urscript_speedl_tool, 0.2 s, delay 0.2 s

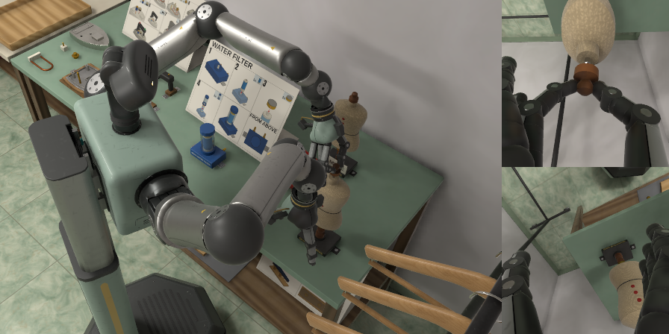R 155 1078 736, -1 100 0, -47 -1 88, 126, tips 0 -75 145, 23 74 147, 0 74 147, -23 74 147. L 269 1029 935, 32 88 -34, 74 0 67, 13, tips 0 16 144, 23 -81 144, 0 -15 146, -23 -79 145. Base. Camera 1381, 3 74 67, 100 -4 0

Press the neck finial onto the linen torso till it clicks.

speedl(in_tool([0.000, 0.000, 0.000, 0.00, 0.00, 0.00]), a=5) # right
rq_move(0) # right
set_thumb([0.000, 0.000, 0.000]) # right
set_index([0.000, 0.000, 0.000]) # right
set_middle([0.000, 0.000, 0.000]) # right
set_ring([0.000, 0.000, 0.000]) # right
speedl(in_tool([0.007, 0.002, 0.002, 0.00, 0.00, 0.00]), a=5) # left
rq_move(254) # left
set_thumb([0.000, 0.000, 0.000]) # left
set_index([0.000, 0.000, 0.000]) # left
set_middle([0.000, 0.000, 0.000]) # left
set_ring([0.000, 0.000, 0.000]) # left
set_base([0.000, 0.000, 0.00])
